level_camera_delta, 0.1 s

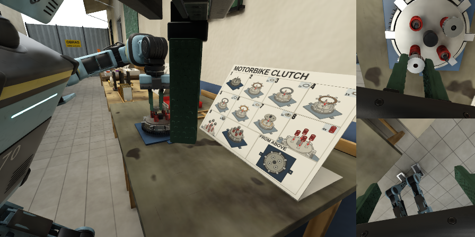R -4 54 60, 0 100 0, -14 0 -99, 110. L -81 193 609, -1 100 0, 97 1 23, 23. Base. Camera 307, 0 36 93, 100 -1 0

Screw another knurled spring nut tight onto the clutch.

R500500500 L499502501500500500487
